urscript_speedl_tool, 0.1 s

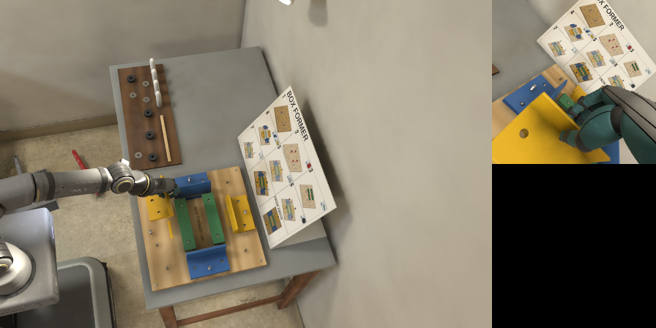R -120 1245 561, 4 100 1, 96 -4 26, 6, tips 12 30 104, 21 49 104, 5 49 104. Base. Camera 1375, 8 88 47, 100 -9 0

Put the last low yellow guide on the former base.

speedl(in_tool([-0.155, -0.056, 0.094, 0.00, 0.00, 0.00]), a=5)
rq_move(255)
set_thumb([0.000, 0.000, 0.000])
set_index([0.000, 0.000, 0.000])
set_middle([0.000, 0.000, 0.000])
set_base([0.000, 0.000, 0.00])
